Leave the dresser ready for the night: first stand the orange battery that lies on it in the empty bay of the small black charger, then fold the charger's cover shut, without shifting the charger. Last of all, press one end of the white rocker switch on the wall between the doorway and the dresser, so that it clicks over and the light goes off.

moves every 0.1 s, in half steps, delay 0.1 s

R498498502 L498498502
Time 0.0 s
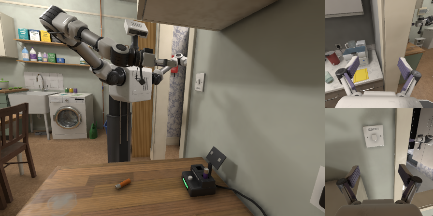C512 R506486421592507538463494593096e385451417 L582487539502507400401512499096e535450649

R496506496498500502500
R493518487496498504500
R489538471491496507500
R484560454487496511500
R482576442481496514500
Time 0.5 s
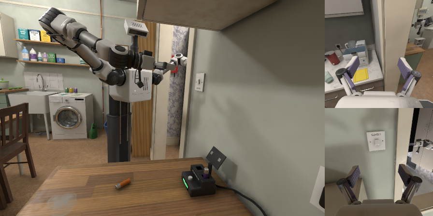C512 R505492417591512539461497592096e386453415 L582487539502507400401512499096e535450649

R478582438478494518500
R474582437478492520500
R472584437476492522490
R470582439476492524500
R468580439476490524481
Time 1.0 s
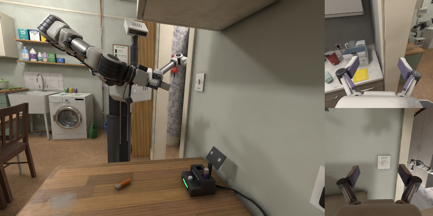C512 R499514400585533540455508589091e388461410 L582487539502507400401512499096e535450649

R464578436477488526500
R462576434479486526491
R458576434481486528500
R456572433481486528490
R456570433483486526500
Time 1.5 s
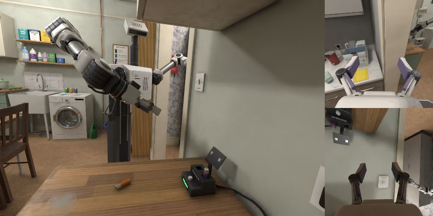C512 R489536381569559541442511580057e401465406 L582487539502507400401512499096e535450649

R455568431485486527490
R455568431487488527500
R455566431489490525500
R455568431489490525500
R456568431490492523500
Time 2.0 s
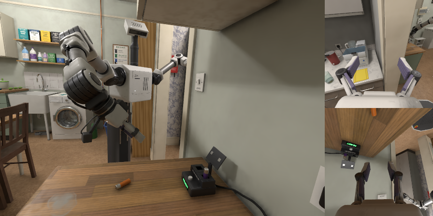C512 R478552364551575542432506573047e413472402 L582487539502507400401512499096e535450649

R458570434490494519500
R460570440490494517497
R466558454491496513500
R477538472493498509500
R487520485
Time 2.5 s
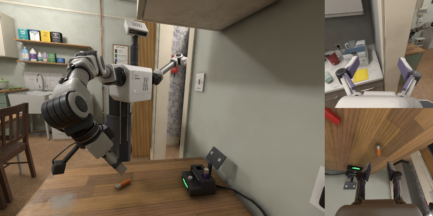C512 R468569349537585539428500570044e427492399 L582487538502507400401512499096e535450649

hold
R500500504498500500500
R500496504
hold
R500500504500500500497
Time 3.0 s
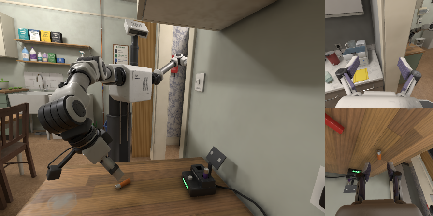C512 R467571347536586537428500569044e428497399 L582487539502507400401512499096e535450649

R501514508
R505528511498500500495
R505538513
R505540511
R505536511500500500497
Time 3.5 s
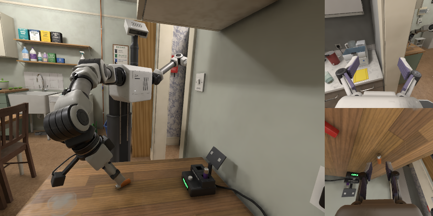C512 R468577349536586537428500569036e429499399 L582487539502507400401512499096e535450649

R503530508500500500496
R501522506
R499514506
R500504504
hold
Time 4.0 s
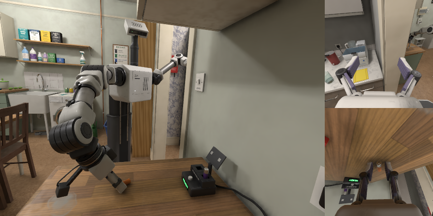C512 R469584350536586537428500569032e431505399 L582487539502507400401512499096e535450649

hold
R500496504500500500468
hold
hold
R498498504
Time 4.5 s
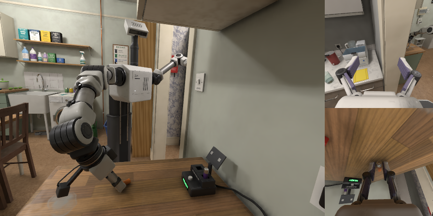C512 R469584350536586537428500569013e431505399 L582487539502507400401512499096e535450649

hold
hold
hold
hold
hold
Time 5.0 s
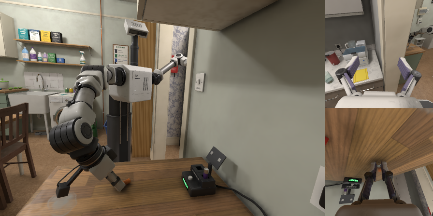C512 R469584350536586537428500569013e431505399 L582487539502507400401512499096e535450649

hold
R497496506
hold
R497496506
hold
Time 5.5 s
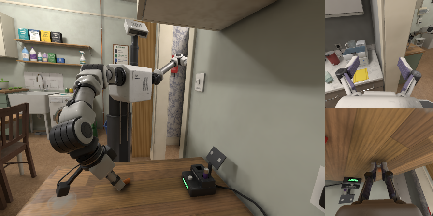C512 R469584350536586537428500569013e431504399 L582487539502507400401512499096e535450649

hold
hold
R498486504
R500470504498500498500
R510448505493500487500
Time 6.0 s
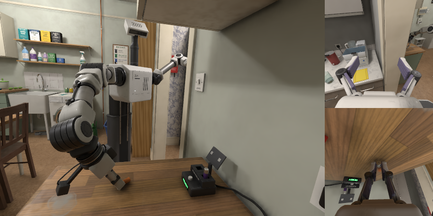C512 R469583350536586537428500569013e431503399 L582487538502507400401512499096e535450649

R519432510486498475500
R530434517479492472500
R538444520474488475500
R542458520470486483500
R544468518467484487500
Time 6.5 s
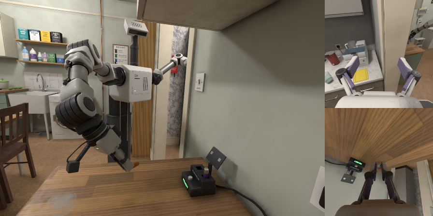C512 R476569353550583526426525563013e421483400 L581487539502507400401512499096e535450649

R542474518467484489500
R542476518467482493500
R540478518466482495500
R538482518466482497500
R536484518466482499500
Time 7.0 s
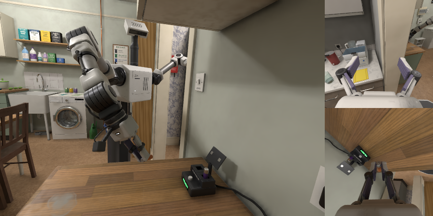C512 R487563357554584508421546540013e419472403 L582487539502507400401512499096e535450649

R537486516466480501500
R537488514466480503500
R535490513466480503500
R535490515466480503500
R533490515468480503500
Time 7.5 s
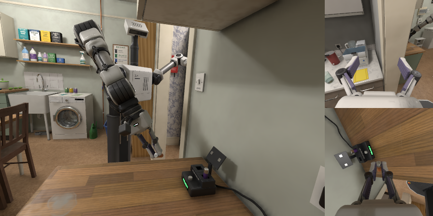C512 R497561360552585492416553509013e424464406 L582487539502507400401512499096e535450649

R533492513467480505500
R533492511465480505500
R533494513467480505500
R531494513468480503500
R531494511468480503500
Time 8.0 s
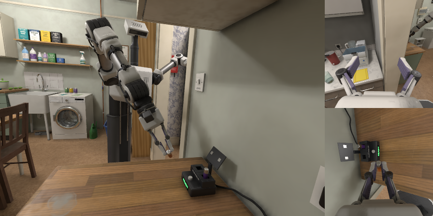C512 R507559363551582476415547478013e433460410 L582487539502507400401512499096e535450649

R531494511465480505500
R531494511466480503500
R531494513466478503500
R531494513468478503500
R533496511468480503500
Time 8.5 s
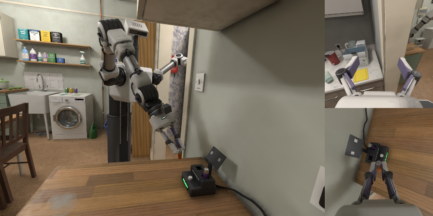C512 R516559366555574462420533450013e443458415 L582487539502507400401512499096e535450649

R533500509468480501500
R533502507466480501500
R534502505466480499500
R534506503466480499500
R534508501466480499500
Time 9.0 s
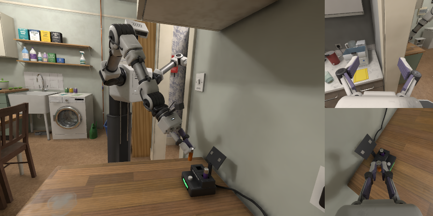C512 R526560367562562452431514429013e453461418 L582487539502507400401512499096e535450649

R530510499470484497500
R522510496478488498500
R511508495488494499500
R502504496
R498500500
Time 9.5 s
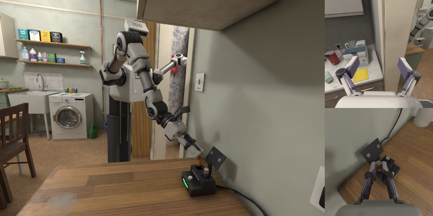C512 R532563367568552448439500421013e460467419 L582487539502507400401512499096e535450649

hold
hold
hold
hold
hold
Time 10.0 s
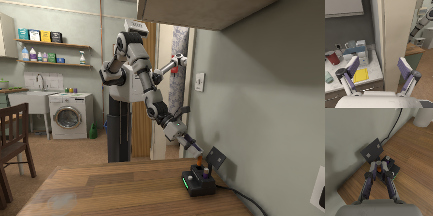C512 R532563367568552448439500421013e460468419 L582487539502507400401512499096e535450649

R496498498
hold
R498500498
R498500500
hold
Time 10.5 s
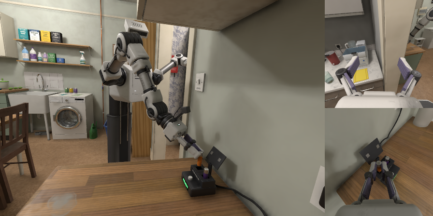C512 R532563366568552448439500421013e460468419 L582487539502507400401512499096e535450649

hold
R498500500
R496504500502502498500
R496508498
R498510498502502498500
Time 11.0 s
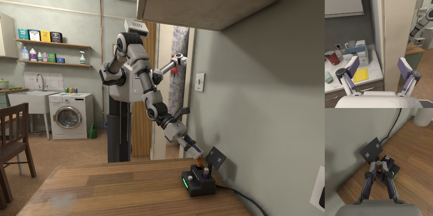C512 R532564366568552448438501421013e460468419 L582487539502507400401512499096e535450649

R498510500502502498500
R498510502
R498510502
R498510500
R496510500
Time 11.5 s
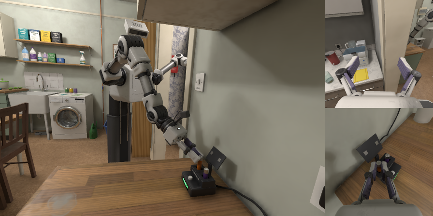C512 R532567366567552448437502422013e462471419 L582487539502507400401512499096e535450649

R496510502
R498510502
R498508500
R498510500
R496510500
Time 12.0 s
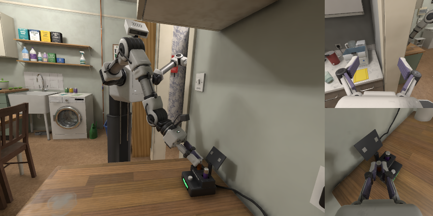C512 R532570366567552448437502422013e463473418 L582487539502507400401512499096e535450649

R498506502
hold
hold
hold
R496502500500500500514
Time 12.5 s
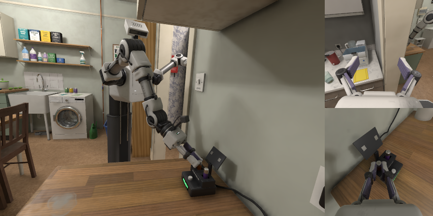C512 R532571366568552447437502422013e463474418 L582487539502507400401512499096e535450649

hold
hold
hold
R496490502
R491476505
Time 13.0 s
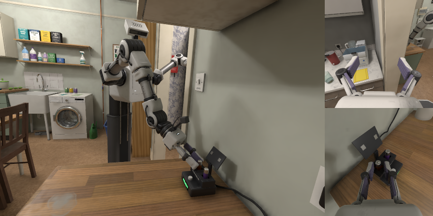C512 R532571366567552447437502422027e463475418 L582487539502507400401512499096e535450649

R491456505506500499500
R498436502514502497500
R511426493522506498540
R528432483530510505540
R537448471531514513540
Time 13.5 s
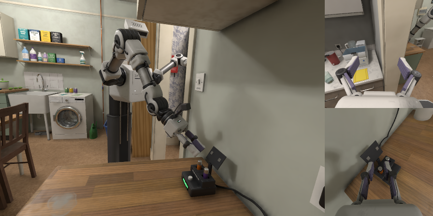C512 R533558365567557452435512425031e458465419 L582487539502507400401512499096e535450649

R541468468526518521540
R539488470520520526526
R533502473511524527500
R523514472505528527500
R514526475502530524500
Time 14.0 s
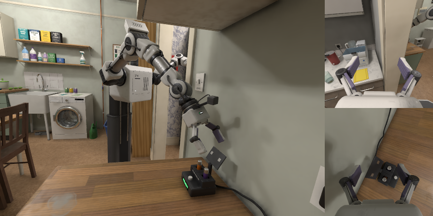C512 R543553358545577454421510440090e467466425 L582487539502507400401512499096e535450649

R506530484500526518500
R493526491499518512500
R478518494499510508500
R464506494
R457496492
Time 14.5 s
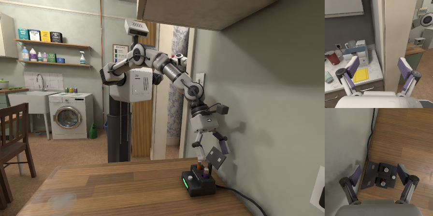C512 R542560354526582449411500454090e475477428 L582487539502507400401512499096e535450649

R455492492
R453496491
R453498491
R457504492
R458514494
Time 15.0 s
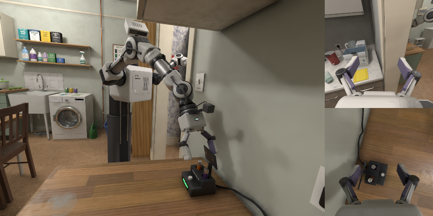C512 R531558351526582449411500454090e468470424 L582487539502507400401512499096e535450649

R464520494
R472524497
R480524498
R486520499
R490512501
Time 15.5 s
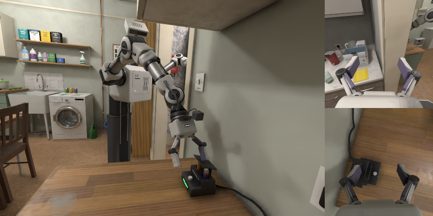C512 R525564350526582449411500454090e465471421 L582487539502507400401512499096e535450649

R494506503
hold
hold
hold
hold
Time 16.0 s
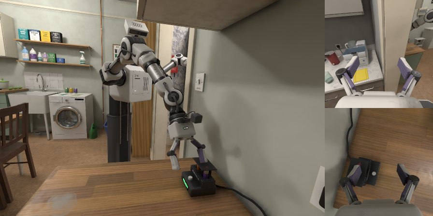C512 R524565350526582449411500454090e464472420 L582487539502507400401512499096e535450649

hold
hold
R496498504
hold
hold
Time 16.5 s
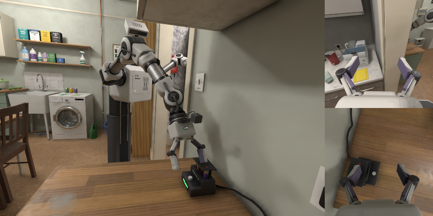C512 R524565350526582449411500454090e464472420 L582487539502507400401512499096e535450649

hold
R498486502
R497470506500498500500
R499454532502486500500
R498444558506472501500
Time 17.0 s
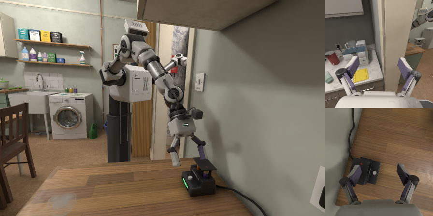C512 R524562351527582449412500453090e464470421 L582487539502507400401512499096e535450649

R499440574506464503500
R498442580504462502496
R500442584504462500500
R498442584502462500480
R494444584500462500500
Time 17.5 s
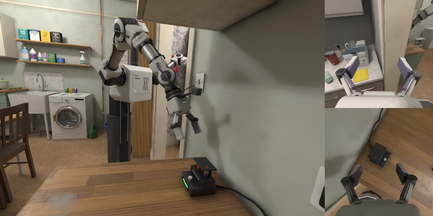C512 R525547370540584462431500428084e455452426 L582487539502507400401512499096e535450649

R492444586500460500473
R492444586498460500500
R490444583498462500467
R490444581498462500500
R494442580496460500462
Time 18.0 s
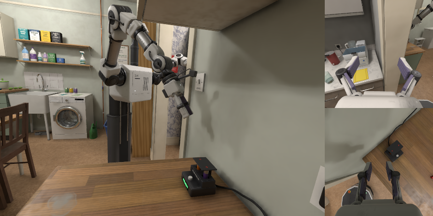C512 R524532391550583475458498409027e446437434 L582487539501507400401512499096e535450649

R496442578498460498500
R500440578500460496500
R507438577503460494500
R511436575503462492500
R513434576505462490500
